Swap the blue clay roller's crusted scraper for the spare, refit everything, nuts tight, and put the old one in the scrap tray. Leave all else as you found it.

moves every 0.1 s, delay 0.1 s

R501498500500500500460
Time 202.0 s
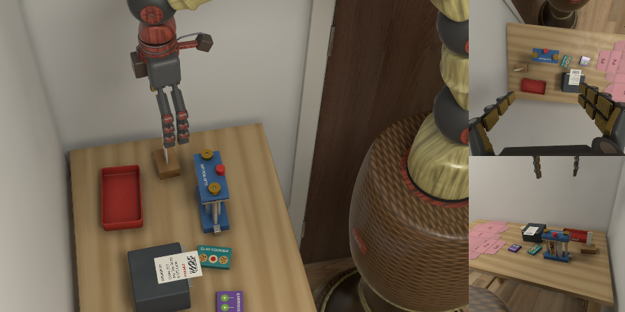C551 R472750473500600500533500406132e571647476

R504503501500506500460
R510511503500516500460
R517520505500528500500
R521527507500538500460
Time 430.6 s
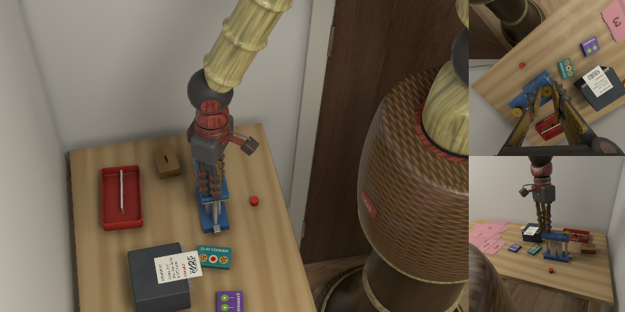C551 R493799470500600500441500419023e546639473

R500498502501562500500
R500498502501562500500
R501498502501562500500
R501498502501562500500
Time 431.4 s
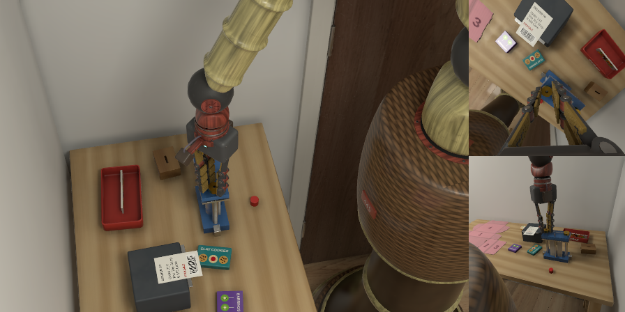C551 R493799470500600499434500575023e546639474

R501498502501538499500
hold
R501498501500502500500
hold
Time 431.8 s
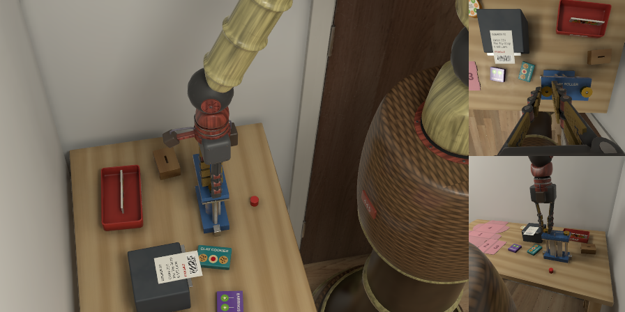C551 R493799470500600500474500596023e546639474

hold
R501498501500499500510
R501498501500495500509
R501498501500475500500
R501498501500452500500
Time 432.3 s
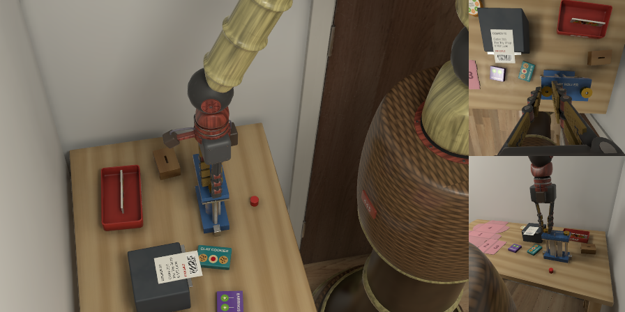C551 R493799470500600500461500592023e546639473

R501498502500439500500
R501499501499437500500
R502499500499437500500
R502499500500438500500
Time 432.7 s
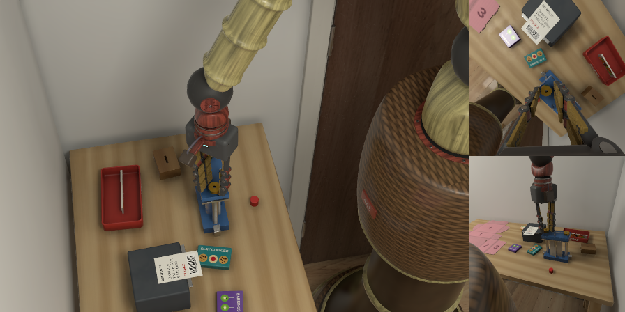C551 R493799470500600499404501528032e546639474

R501498500500438500500
R501498500500438500500
R501498500499438500500
R501499500499438500500
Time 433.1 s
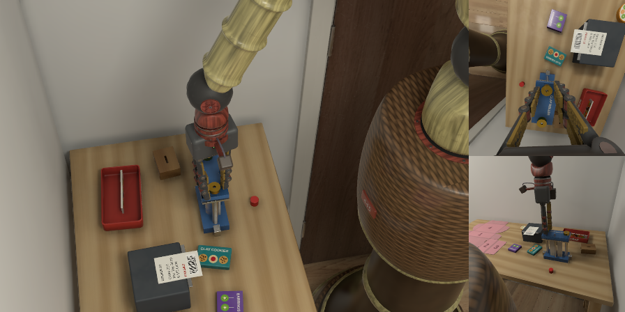C551 R493799470501600500418501443032e546639473

R501499501499438500500
R501499501500438500500
R501498500500438500500
R501498500500438501500
